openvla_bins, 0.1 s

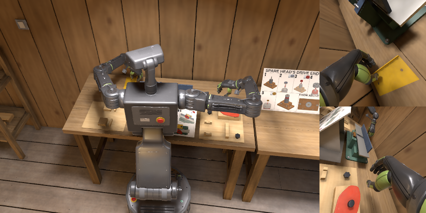R 420 -87 1913, -16 57 81, -78 -57 25, 30, tips 15 24 124, 21 70 125, 4 69 125, -13 70 122, -28 72 109. L -191 -220 2225, -20 49 85, -97 -22 -10, 26, tips 15 -26 124, 21 -67 125, 4 -68 125, -13 -68 121, -28 -70 109. Base. Camera 1501, -3 -70 -72

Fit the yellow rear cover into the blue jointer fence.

130 129 128 128 131 133 80 128 128 128 128 128 128 128 128 128 128 128 128 128 128 128 128 128 128 128 128 128 69 128 128 128 128 128 128 128 128 128 128 128 128 128 128 128 128 128 128
